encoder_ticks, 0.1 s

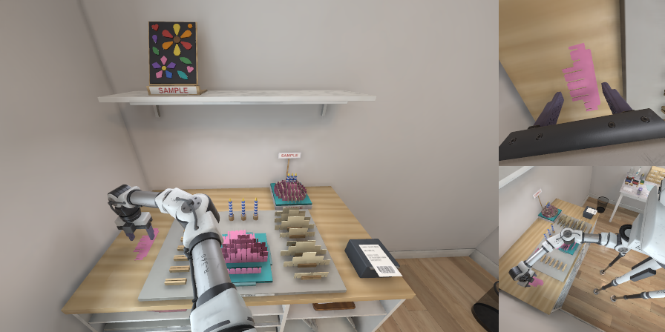R joints -14 93 -105 56 -79 79 68, 747 435 46, 1 0 -100, 1 -100 0, 72. Torso joints 676. Base. Camera 261 -3 654, 87 -3 -49, -4 -100 0
1894,3110,853,2689,1148,2950,2821,72,676,0,0,2048

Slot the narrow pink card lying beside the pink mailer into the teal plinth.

1893,3107,850,2688,1146,2946,2821,72,676,0,0,2048
